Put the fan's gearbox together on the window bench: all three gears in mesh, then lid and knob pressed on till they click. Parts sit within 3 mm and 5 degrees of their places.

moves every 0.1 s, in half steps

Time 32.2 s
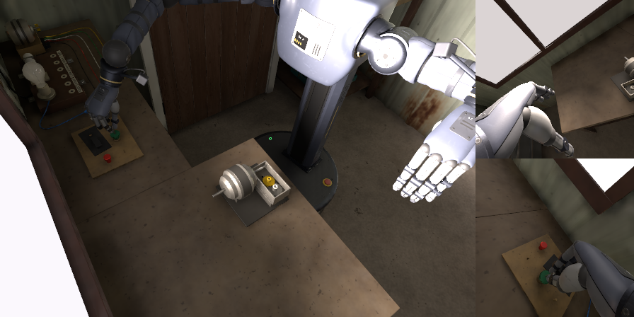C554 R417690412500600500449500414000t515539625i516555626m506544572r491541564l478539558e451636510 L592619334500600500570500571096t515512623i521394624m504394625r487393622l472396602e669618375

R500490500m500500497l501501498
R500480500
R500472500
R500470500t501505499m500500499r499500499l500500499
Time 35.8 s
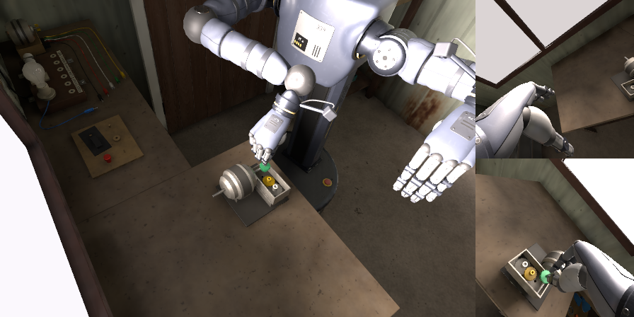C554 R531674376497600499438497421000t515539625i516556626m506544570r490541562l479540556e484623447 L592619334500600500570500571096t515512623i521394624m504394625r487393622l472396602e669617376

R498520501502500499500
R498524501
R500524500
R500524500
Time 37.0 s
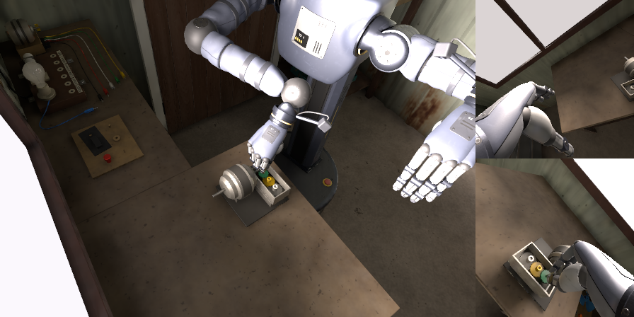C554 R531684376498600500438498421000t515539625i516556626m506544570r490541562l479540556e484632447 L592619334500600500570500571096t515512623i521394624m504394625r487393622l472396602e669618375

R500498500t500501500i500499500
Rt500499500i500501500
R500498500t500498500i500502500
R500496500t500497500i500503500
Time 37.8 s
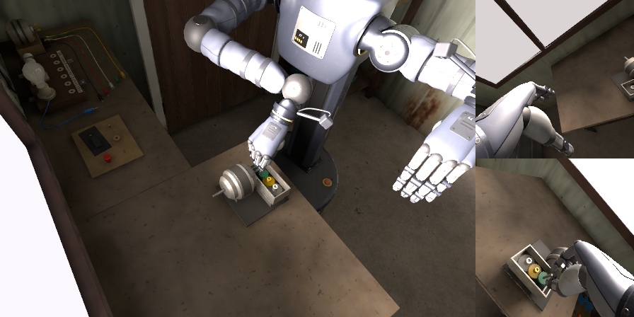C554 R531680376498600500438498421007t515531625i515562626m506544572r490540564l478540558e484630447 L592619334500600500570500571096t515512623i521394624m504394625r487393622l472396602e669618375

R467452510t500499499i500501499m500500502r500500502l500500501
R435450517t501499499i500502499m500500502l501500501
R406464525500502500500t501495500i500505500l501500501
R386482530t500495500r500500501e431498568
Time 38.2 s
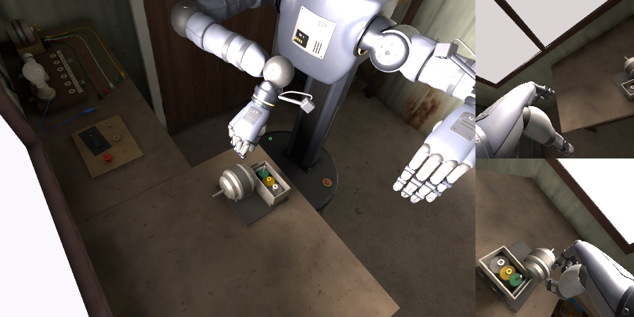C554 R515671380497600500438498422011t515528624i515565625m506544574r490540565l479539559e475624455 L592619334500600500570500571096t515512623i521394624m504394625r487393622l472396602e669618375

R379494530502504499500
R378498532502506499500
R379498530
R379498530500504500500
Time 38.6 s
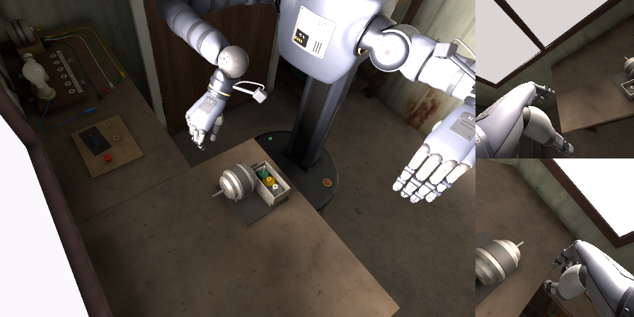C554 R488670387498600500435499424014t515526624i515567626m506544574r490540566l479539559e461625472 L592619334500600500570500571096t515512623i521394624m504394625r487393622l472396602e669618375

R378500532499506498500
R378500532499506498500
R379500530500506500500
R379500530500506500500
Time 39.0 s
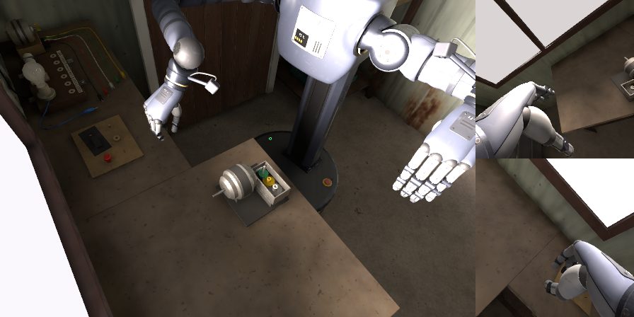C554 R461670393499600500432499427014t515526624i515567626m506544574r490540566l479539559e454625488 L592619334500600500570500571096t515512623i521394624m504394625r487393622l472396602e669618375

R379500530500506500500
R379500530500506500500
R380500532500506500500
R378500532500506500500
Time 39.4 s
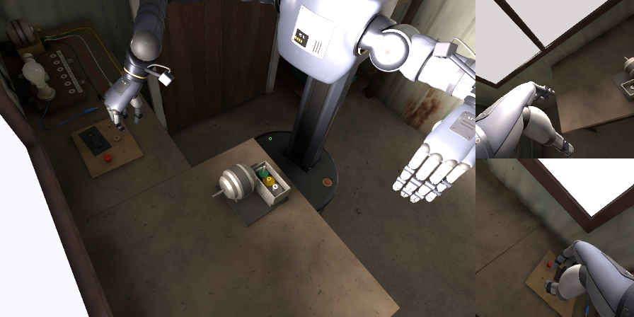C554 R434670400500600501429500430014t515526624i515567626m506544574r490540566l479539559e452626497 L592619334500600500570500571096t515512623i521394624m504394625r487393622l472396602e669618375

R379504530
R382510531498504501500
R385526531498506501500
R397546527
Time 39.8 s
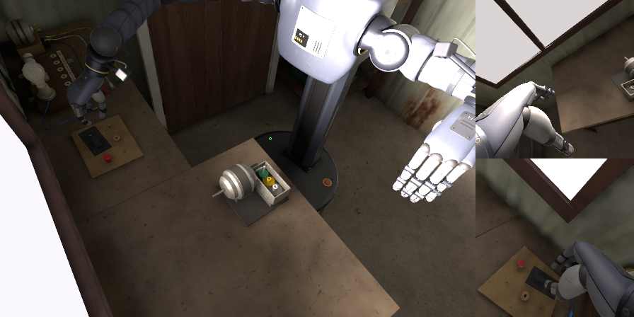C554 R407675407500600500426500432014t515526624i515567626m506544574r490540566l479539559e451628500 L592619334500600500570500571096t515512623i521394624m504394625r487393622l472396602e669618375

R434572516
R472588506
R494574499
R502550499
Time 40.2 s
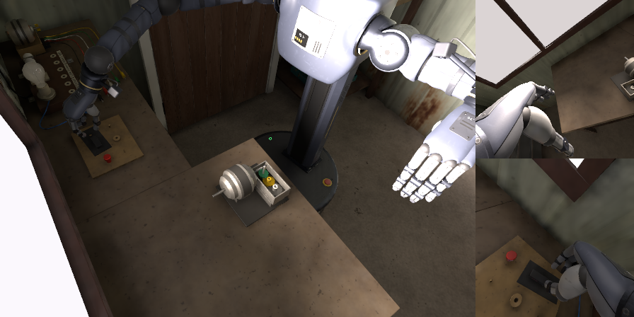C554 R401691408500600500426500432014t515526624i515567626m506544574r490540566l479539559e452635498 L592619334500600500570500571096t515512623i521394624m504394625r487393622l472396602e669618375

R502524499
hold
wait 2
R501500502
Re499508506
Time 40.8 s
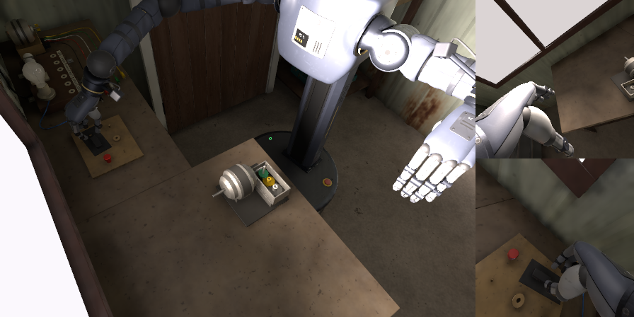C554 R401693408499600500426500432014t515526624i515567626m506544574r490540566l479539559e452636497 L592619334500600500570500571096t515512623i521394624m504394625r487393622l472396602e669618375

R499508506500502500500
R500516510
R501524507500502500500
R501530502
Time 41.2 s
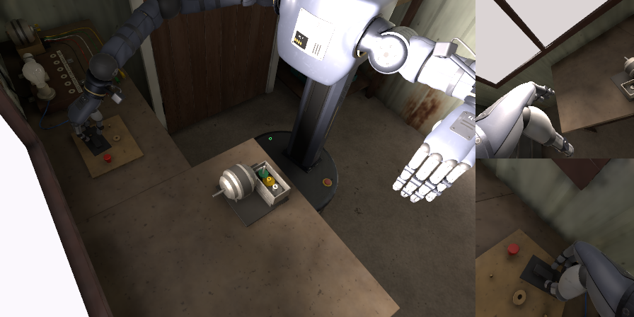C554 R401697409499600500425500434014t515526624i515567626m506544574r490540566l479539559e452639499 L592619334500600500570500571096t515512623i521394624m504394625r487393622l472396602e670617376

R502524499
R500518500
R500510500
hold
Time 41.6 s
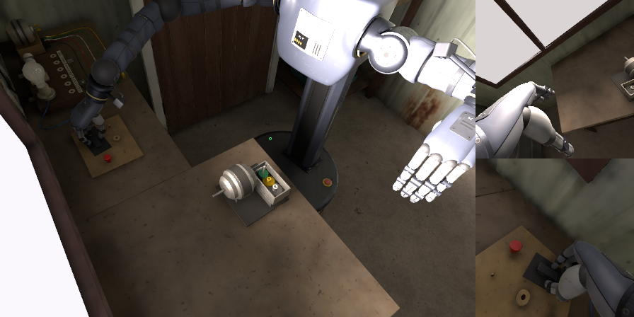C554 R401700409499600500425500434014t515526624i515567626m506544574r490540566l479539559e453641498 L592619334500600500570500571096t515512623i521394624m504394625r487393622l472396602e670617376

hold
Rt500504500i500495500
Rt500505500i500494500
Rt500505500i500494500
Rt500504500i500494500
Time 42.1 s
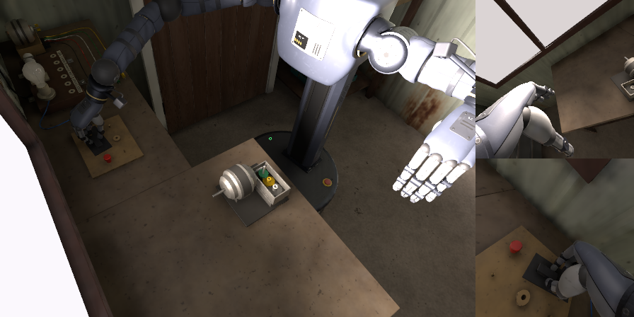C554 R401700409499600500425500434008t515530624i515562626m506544574r490540566l479539559e453641498 L592619334500600500570500571096t515512623i521394624m504394625r487393622l472396602e670617376

Rt500502500i500498500
Rt500504499i501495498
Rt501508498i502491497m500500497r500500497l500500497
hold
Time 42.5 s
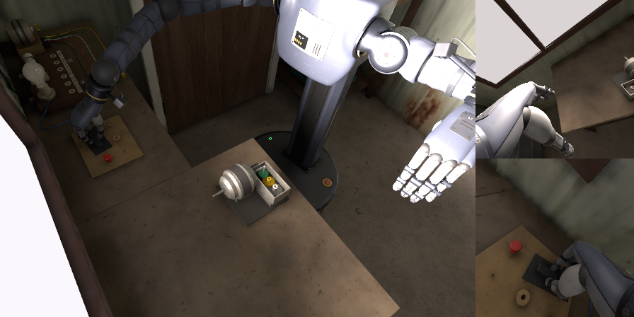C554 R401700409499600500425500434006t515531624i516560626m506544572r490540564l479539558e453640498 L592619334500600500570500571096t515512623i521394624m504394625r487393622l472396602e670617376

R500498503t501509498i501491498m500500497r500500497
R501490502m500500497r500500497l501501498
R500480500m500500497l501501498
R500472500m500500497r500500497l501501498
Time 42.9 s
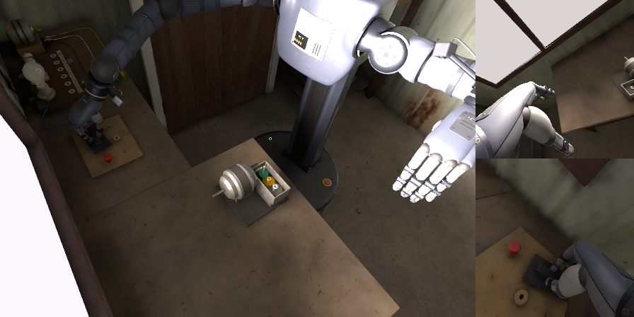C554 R401697409499600500425500434006t515531625i516560626m506544569r490540561l479540555e452640499 L592619334500600500570500571096t515512623i521394624m504394625r487393622l472396602e670617376

R500470500t501508498m500500497r500501497l500500498
R502482499
R500494500m500500497r500501498l500500498
hold
hold
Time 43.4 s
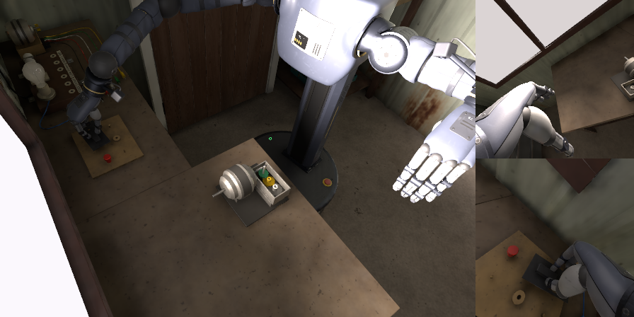C554 R401694409499600500425500434006t515531625i516560626m506544565r490541558l479540552e452638499 L592619334500600500570500571096t515512623i521394624m504394625r487393622l472396602e670617376

R500478500m500501498r500501499l500501499
R502454499
R506426498
R519412495
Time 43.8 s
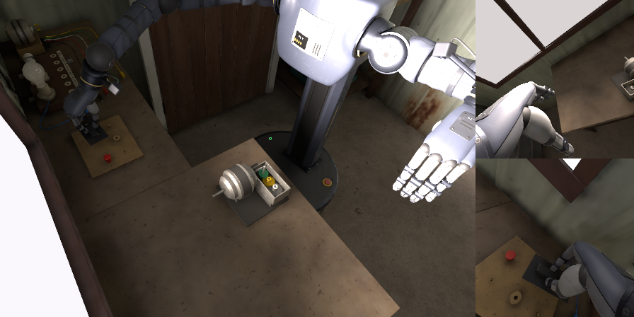C554 R402685409499600500425499434007t515531625i516560626m507545563r490542557l478541552e452634500 L592619334500600500570500571096t515512623i521394624m504394625r487393622l472396602e670617376

R556420484
R594442471502502499500
R613466466
R620484462500502500500
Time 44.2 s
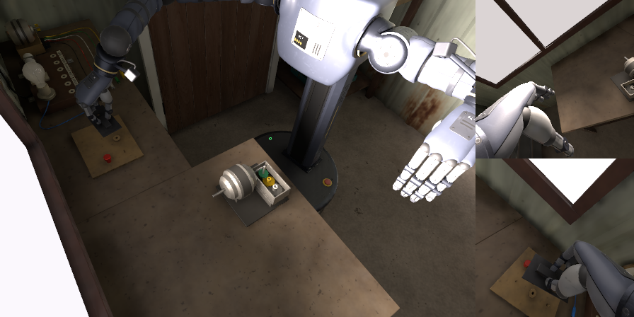C554 R419671404499600500425500434007t515531625i516560626m507545563r490542557l478541552e451628500 L592619334500600500570500571096t515512623i521394624m504394625r487393622l472396602e670617376

R622496461500504500500
R620498462
R620500462500504497500
R620502462500504497500
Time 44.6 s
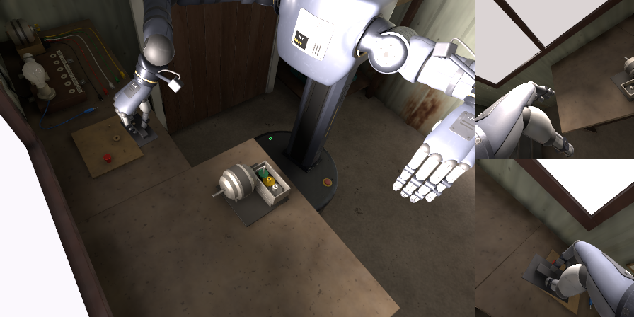C554 R447671396500600500423500437007t515531625i516560626m507545563r490542557l478541552e453627492 L592619334500600500570500571096t515512623i521394624m504394625r487393622l472396602e670617376

R622502461500504500500
R622500461
R620498462502504499500
R620500462502504499500
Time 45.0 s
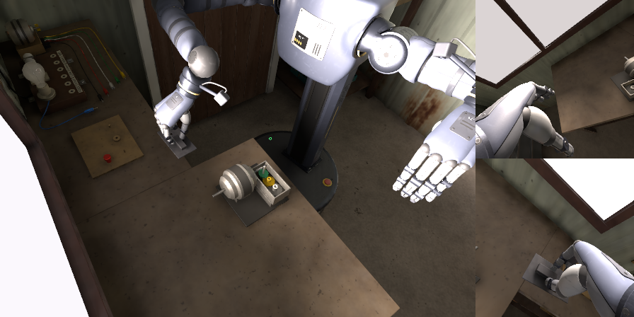C554 R473671388500600500421500439007t515531625i516560626m507545563r490542557l478541552e459626477 L592619334500600500570500571096t515512623i521394624m504394625r487393622l472396602e670617376

R620500462
R620500462500502500500
R621500464500504500500
R621500464500504500500
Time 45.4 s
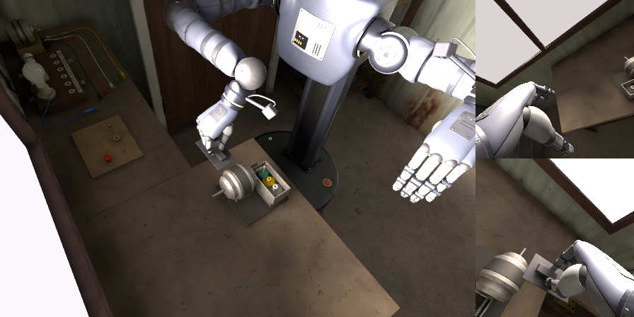C554 R501671380500600500419500441007t515531625i516560626m507545563r490542557l478541552e471625459 L592619334500600500570500571096t515512623i521394624m504394625r487393622l472396602e670617376

R620500462e580486423
R619502464499502498500e584480432
R610506465
R595512472
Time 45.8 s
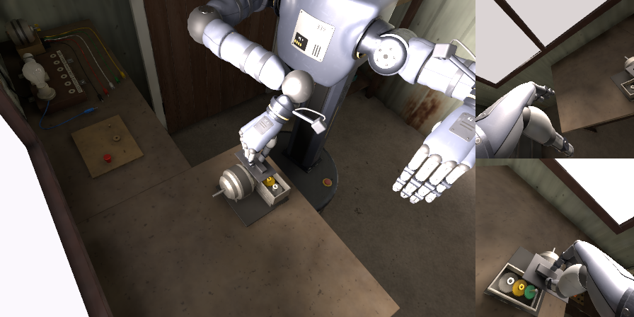C554 R527672372500600500418500442007t515531625i516560626m507545563r490542557l478541552e490622444 L592619334500600500570500571096t515512623i521394624m504394625r487393622l472396602e670617376

R559518482500500500500
R525528493
R506520498
hold
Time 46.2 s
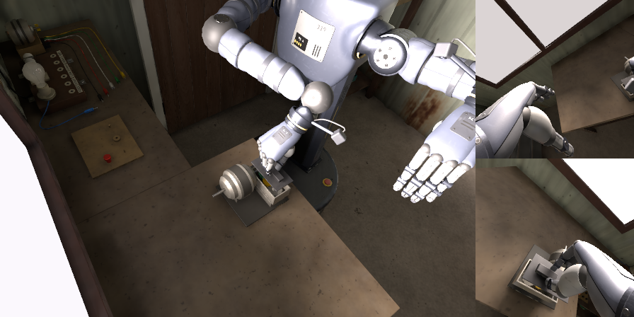C554 R535676369500600500418500443007t515531625i516560626m507545563r490542557l478541552e497624439 L592619334500600500570500571096t515512623i521394624m504394625r487393622l472396602e670617376

hold
hold
R501510502
R501522502500498500500
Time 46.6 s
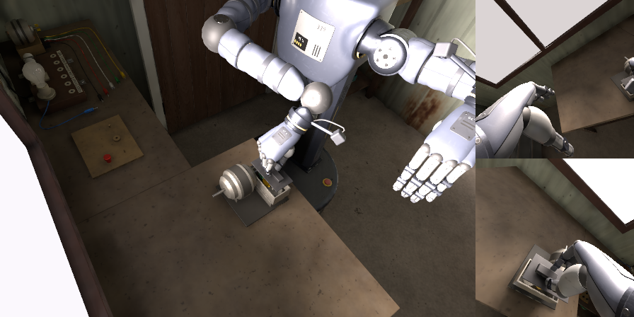C554 R535677369500600500418500442007t515531625i516560626m507545563r490542557l478541552e497625439 L592619334500600500570500571096t515512623i521394624m504394625r487393622l472396602e670617376

R501526502
R501526502
R500524500
R500520500
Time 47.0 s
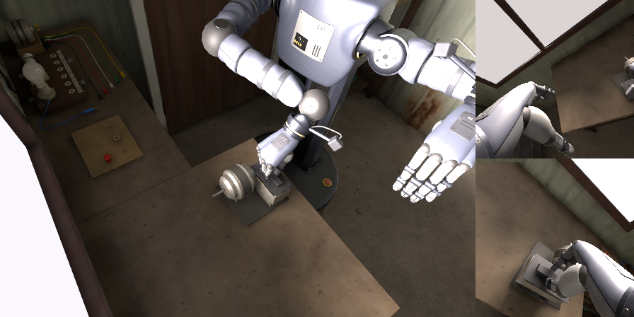C554 R536683369500600500419500442007t515531625i516560626m507545563r490542557l478541552e497628439 L592619334500600500570500571096t515512623i521394624m504394625r487393622l472396602e670617376

R500512500
hold
hold
hold
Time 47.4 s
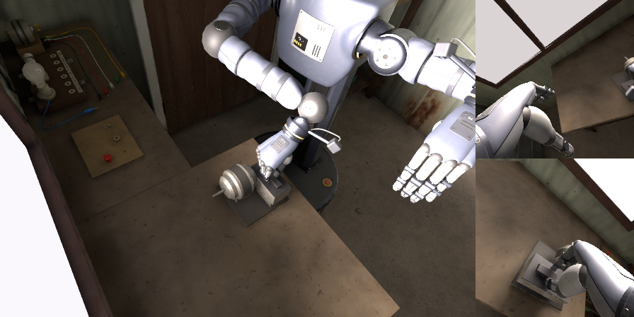C554 R536685369500600500419500442007t515531625i516560626m507545563r490542557l478541552e497628439 L592619334500600500570500571096t515512623i521394624m504394625r487393622l472396602e670617376

R500508500e500512500
R500516500e500522500
R501520502e500528503
R500526500e498532504
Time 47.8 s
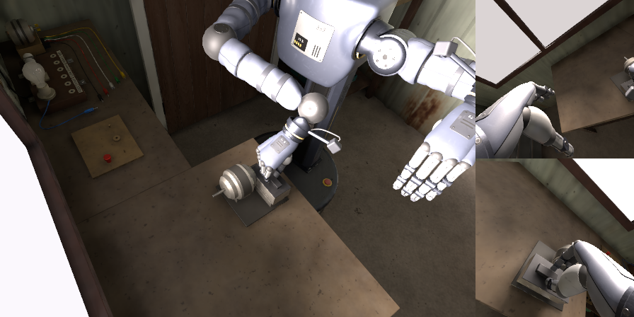C554 R536685369499600499419499442007t515531625i516559626m507545563r490542557l478541552e497631439 L592619335500600500570500571096t515512623i521394624m504394625r487393622l472396602e670617376

R500530500
R501536502
R500536500
hold
hold
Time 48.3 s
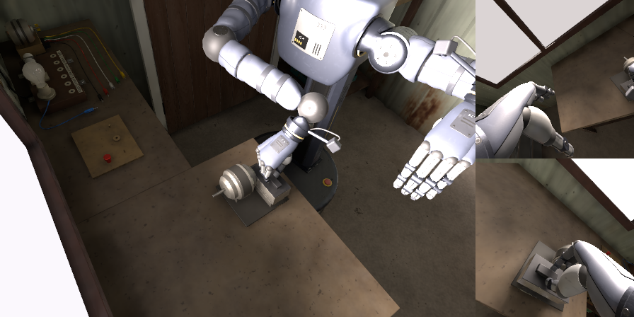C554 R536685369499600498419498442007t515531624i516559626m507545563r490542557l478541552e497633439 L592619335500600500570500571096t515512623i521394624m504394625r487393622l472396602e670617376

R500528500
R500520500t500506499i501494498
R500510500t500502499i500498499
R500500500t500499500i500501500
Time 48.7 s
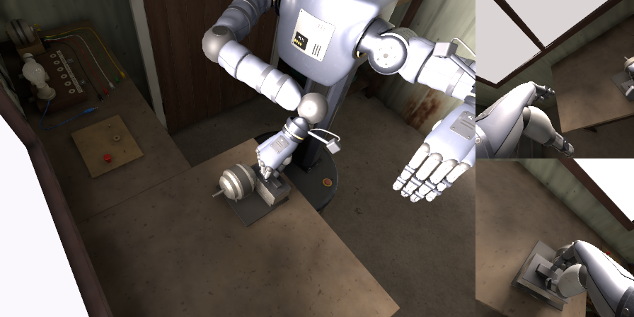C554 R535685369500600500419499442007t515530624i516560626m507545563r490542557l478541552e497632439 L592619334500600500570500571096t515512623i521394624m504394625r487393622l472396602e670617376

R500498500t500498500i500502500
R501496502t500497500i499503500
R501494502t500496500i499504500
R500490500t500496500i499507500m500498503r500499504l500499501
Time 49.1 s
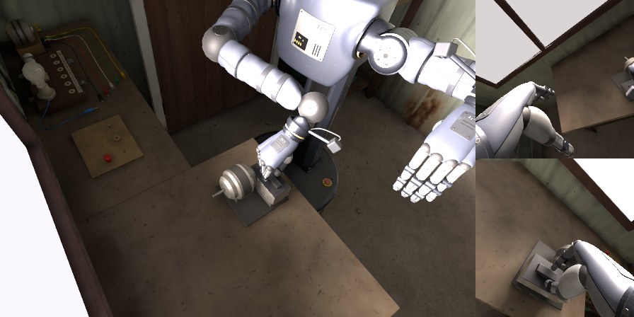C554 R536684369500600500419500442013t515526624i515564626m507545563r490542557l478541552e497632439 L592619334500600500570500571096t515512623i521394624m504394625r487393622l472396602e670617376

R500476500t500499500i500505500m500499503l501498506
R494460502m500499507
R466452506m500500504r500498504l500499503
R436452512t500498500i500501500l500500502
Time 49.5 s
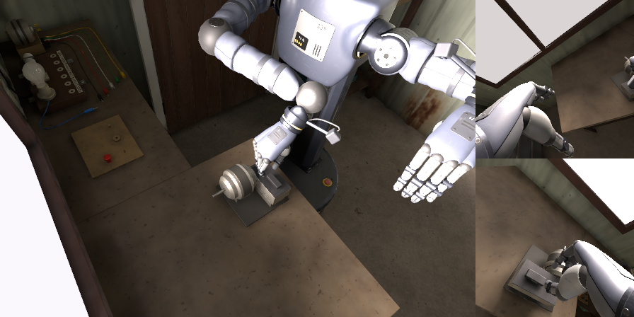C554 R531675370500600500419500442015t515526624i515568626m507544569r490540563l478539557e494627441 L592619334500600500570500571096t515512623i521394624m504394625r487393622l472396602e670617376

R405464518t500498500m500500502r500499503l500500502e432486543
R385480521
R376492523m500500502r500501502l500500502
R379498523m500500502
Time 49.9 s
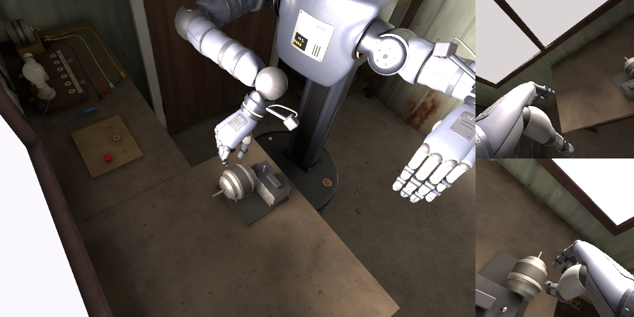C554 R505671374500600500419500442017t515524624i515569626m507543571r490540565l478539559e478625452 L592619334500600500570500571096t515512623i521394624m504394625r487393622l472396602e670617376

R379500523m500500502
R379500523m500500502
R378500522m499500502
R378500522e458510560
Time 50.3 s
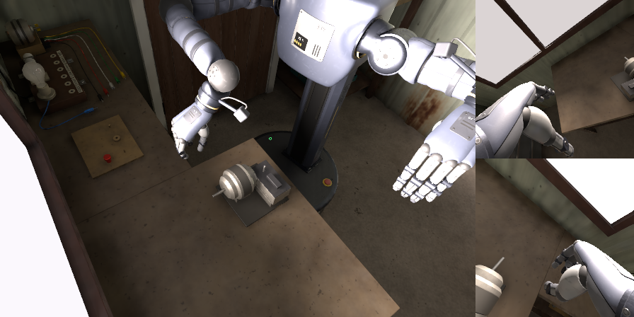C554 R478671379500600500419500442017t515524624i515569626m506543574r490540566l478539560e465625466 L592619334500600500570500571096t515512623i521394624m504394625r487393622l472396602e670617376

R379500523m500500501
R379502523
R378500522
R379500523
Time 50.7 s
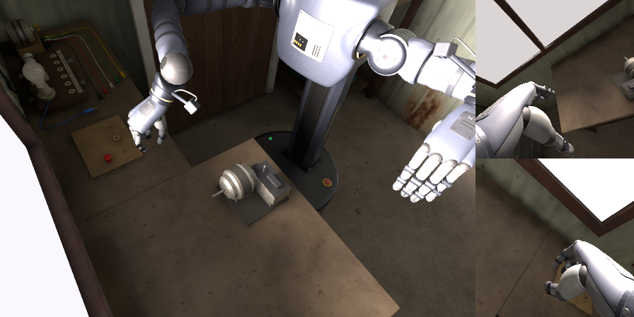C554 R451671384500600500419500442017t515524624i515569626m507543574r490540566l478539560e458626477 L592619334500600500570500571096t515512623i521394624m504394625r487393622l472396602e670617376

R379502523
R378506522
R380518522
R389532520
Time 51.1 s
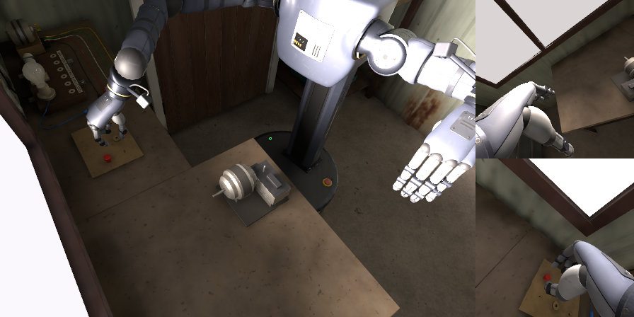C554 R424674388500600500419500442017t515524624i515569626m507543574r490540566l478539560e456628483 L592619334500600500570500571096t515512623i521394624m504394625r487393622l472396602e670617376

R424558513
R459576506
R486570501
R498548501
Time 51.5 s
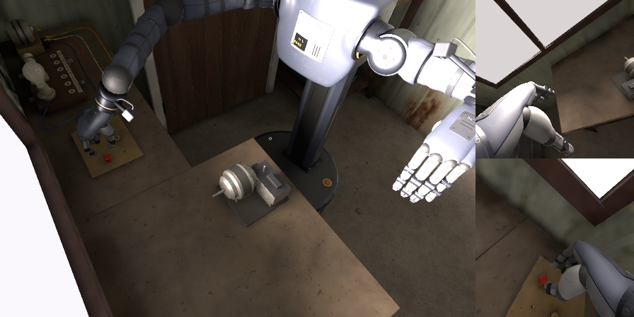C554 R416689390500600500419500442017t515524624i515569626m507543574r490540566l478539560e456635482 L592619334500600500570500571096t515512623i521394624m504394625r487393622l472396602e670617376

R503524500
hold
hold
R500500500
hold
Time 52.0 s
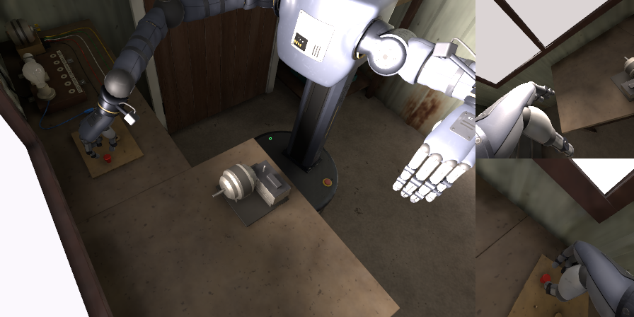C554 R416691390500600500419500442017t515524624i515569626m507543574r490540566l478539560e457636482 L592619334500600500570500571096t515512623i521394624m504394625r487393622l472396602e670617376

R499508506
R500518510
R499526508
R500528503
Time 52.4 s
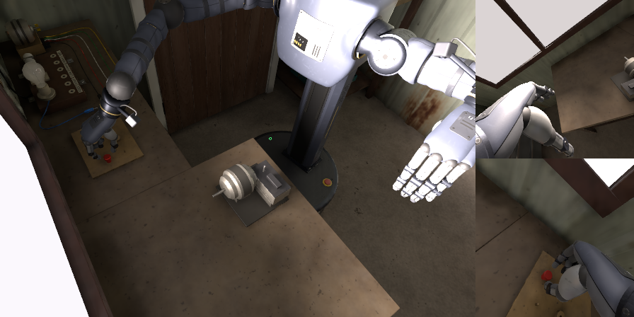C554 R416695391500600500419500442017t515524624i515569626m507543574r490540566l478539560e456638484 L592619334500600500570500571096t515512623i521394624m504394625r487393622l472396602e670617376

R500524500
R500518500
R500510500
hold
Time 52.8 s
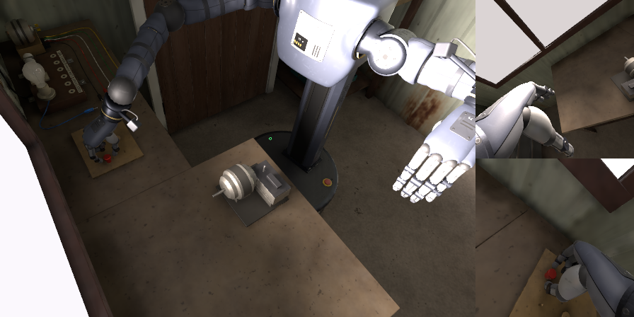C554 R416698391500600500419500442017t515524624i515569626m507543574r490540566l478539560e457640483 L592619334500600500570500571096t515512623i521394624m504394625r487393622l472396602e670617376

hold
Rt500505500i500494500
Ri500493500
Rt500505500i500493500
Rt500505500i500493500
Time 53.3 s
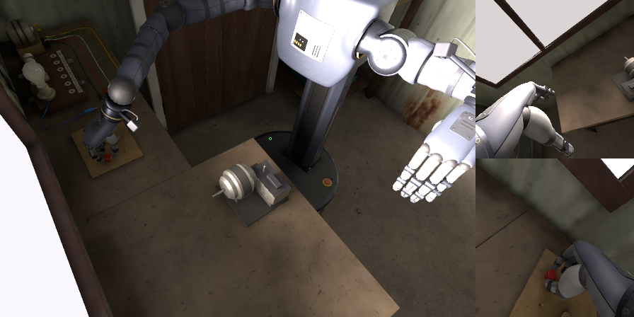C554 R416698391500600500419500442010t515529625i515563626m507543574r490540566l478539560e457640483 L592619334500600500570500571096t515512623i521394624m504394625r487393622l472396602e670617376

Rt501500500i500496500
Rt501504499i501494498m500500499r500500499l501500499
R500498500t501508498i502492497m500500497r500500497l501500497
R500490500i501493497
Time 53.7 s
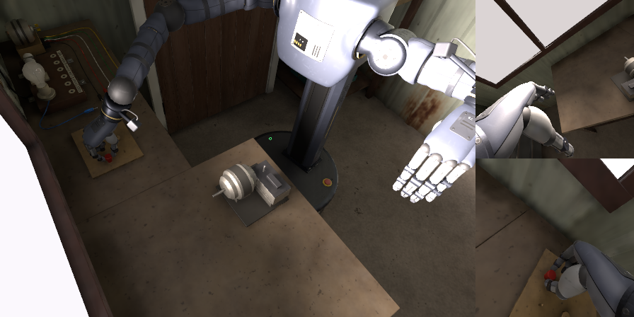C554 R416698391500600500419500442008t515529625i516560626m507543572r490540564l479539558e457640483 L592619334500600500570500571096t515512623i521394624m504394625r487393622l472396602e670617376

R500480500t500510498i501492498m500500497r500500497l501500497
R500472500m500500497r500500497l500500498
R500472500m500500497l500500498
R500482500t500508498i501491497m500500497r500500497l500500498
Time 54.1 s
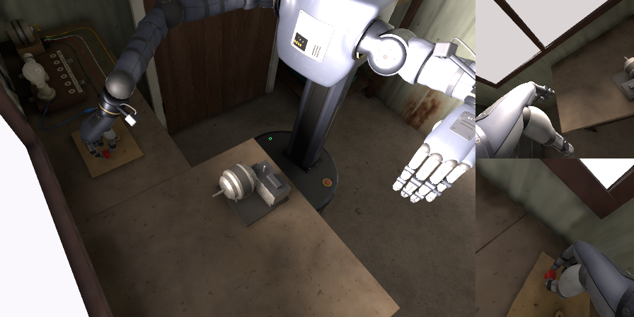C554 R416692391500600500419500442008t515530625i515561626m507544569r491540561l479539555e456637484 L592619334500600500570500571096t515512623i521394624m504394625r487393622l472396602e670617376

hold
Rm500500497r499501498l500501498
hold
R500496500
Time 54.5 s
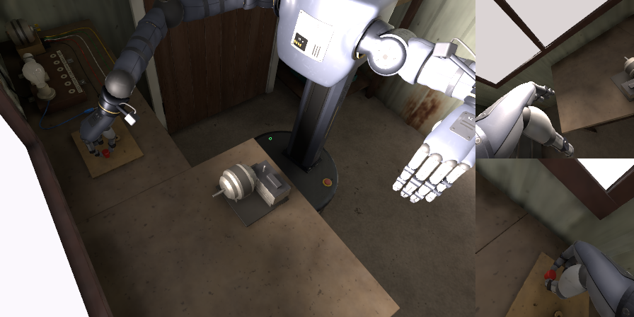C554 R416692391500600500419500442008t515529625i515560626m507544566r490541558l478540553e456637484 L592619334500600500570500571096t515512623i521394624m504394625r487393622l472396602e670617376

R501478502m500501498r500501499l500501499
R503456500
R510430500
R526414498
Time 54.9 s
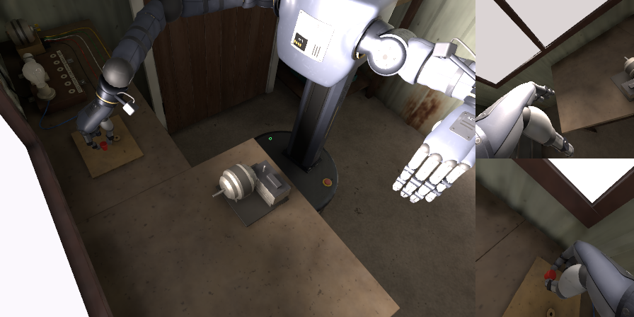C554 R417680391500600500419500442008t515529625i515560626m507545564r490542558l478541552e455632484 L592619334500600500570500571096t515512623i521394624m504394625r487393622l472396602e670617376

R564424491
R602450484
R621474482
R625488482502500499500
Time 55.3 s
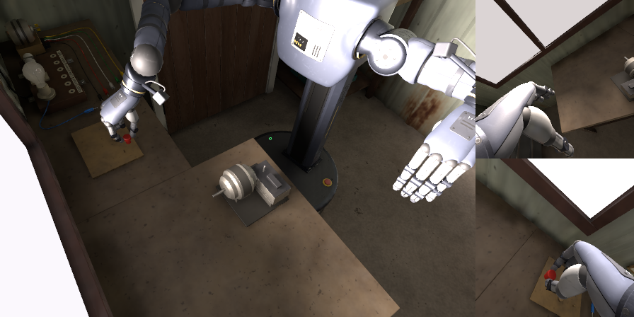C554 R440670388499600500419499442008t515529625i515560626m507545564r490542558l478541552e455626484 L592619334500600500570500571096t515512623i521394624m504394625r487393622l472396602e670617376

R625496482
R628500482
R628502482
R626500483
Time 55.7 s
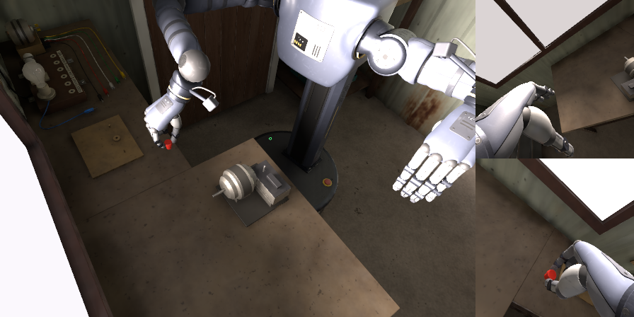C554 R468670384500600500419500442008t515529625i515560626m507545564r490542558l478541552e459625477 L592619334500600500570500571096t515512623i521394624m504394625r487393622l472396602e670617376

R625500482500498497500e531500443
R625500482e538502438
R626500483503500498500e547504430
R626500483e553500431
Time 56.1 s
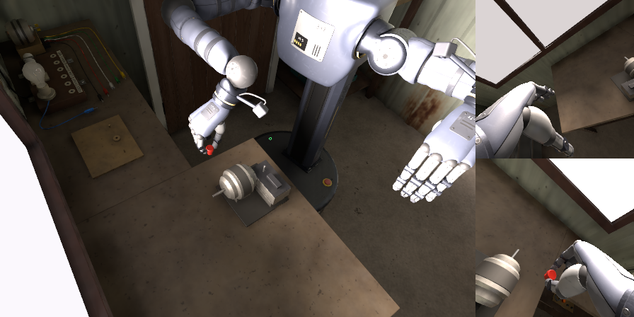C554 R496670381501600501419501442008t515529625i515560626m507545564r490542558l478541552e467625463 L592619334500600500570500571096t515512623i521394624m504394625r487393622l472396602e670617376

R628502482
R625502482
R616502483e567476443
R600504486e566478449
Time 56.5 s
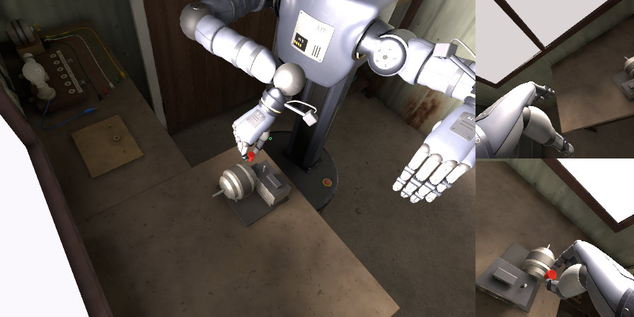C554 R523671377501600501419501441008t515529625i515560626m507545564r490542558l478541552e482622449 L592619334500600500570500571096t515512623i521394624m504394625r487393622l472396602e670617376

R568510490e547496466
R538518496
R514514499
hold
